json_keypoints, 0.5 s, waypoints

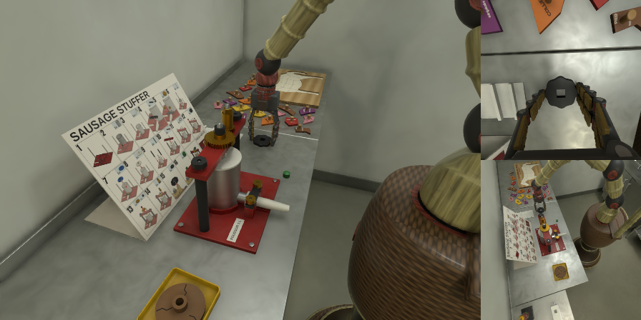R 616 -182 22, -1 0 -100, -96 -28 1, 70. Camera 185 618 560, 45 -68 -58, -83 -56 2
{"arm": {"points": [616.7, -182.0, 142.0, 658.9, -169.6, 21.7, 572.8, -194.4, 22.3]}}

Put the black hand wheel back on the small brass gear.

{"arm": {"points": [609.4, -147.2, 249.5, 645.2, -130.2, 129.4, 572.2, -163.0, 129.7]}}
